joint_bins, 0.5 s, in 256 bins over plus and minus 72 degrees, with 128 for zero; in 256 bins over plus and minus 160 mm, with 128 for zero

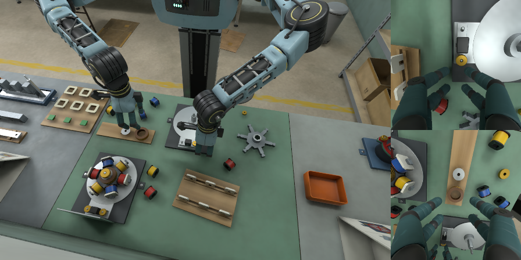R joints 93 33 -101 90 93 -81 -134, 507 -126 116, 0 1 -100, -98 -17 0, 48, tips 19 -32 131, 19 32 131, -19 32 131, -19 -32 131. L joints 94 25 -115 78 99 -67 51, 531 126 45, 0 0 -100, -100 0 0, 25, tips 19 22 132, 19 -19 131, -19 -18 131, -19 19 131. Torso joints 687. Base. Camera 839 146 647, -52 -10 -85, -19 98 0

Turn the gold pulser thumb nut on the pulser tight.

128 128 128 129 128 128 128 111 128 128 128 128 128 128 128 128 128 128 128 128 124 115 132 116 129 125 130 47 128 128 128 128 128 128 128 128 128 128 128 128 128 128 128 128
